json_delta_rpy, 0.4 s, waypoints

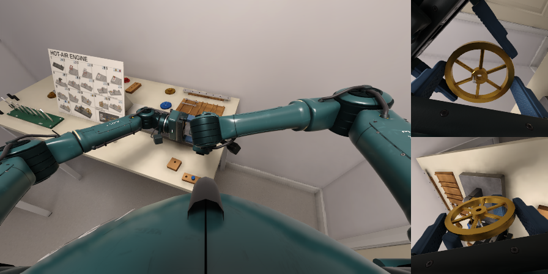R 459 -2 154, 63 -1 -78, -75 26 -61, 99. L 465 6 150, -20 -97 -16, 8 15 -99, 99. Base. Head 0 50. Camera 106 0 561, 64 0 -77, 0 -100 0

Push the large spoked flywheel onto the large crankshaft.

{"right": {"position": {"x": -0.9, "y": 0.9, "z": 0.0}, "rotation": {"roll": 0.1, "pitch": 0.1, "yaw": 0.1}, "grip": 0.81}, "left": {"position": {"x": 1.0, "y": 0.2, "z": 0.0}, "grip": 1.00}, "base": {"forward": 0.0, "left": 0.1, "turn_left": 0.0}}
